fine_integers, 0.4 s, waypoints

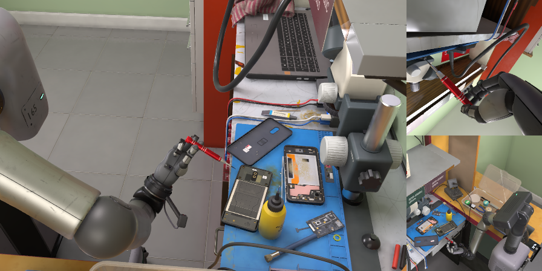R 421 34 64, 49 -6 87, 21 98 -5, 6, tips 13 29 104, 20 47 105, 5 47 104, -9 37 47. Camera 487 -531 654, -6 71 -70, 100 9 0
42147,3359,6432,34,5220,-2215,563,1273,2920,10440,2041,4739,10530,499,4746,10439,-852,3661,4658

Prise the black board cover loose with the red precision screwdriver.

44968,3227,11016,1298,10244,-2937,0,1435,4587,9789,1873,4001,10250,485,3947,10056,-851,3669,4661
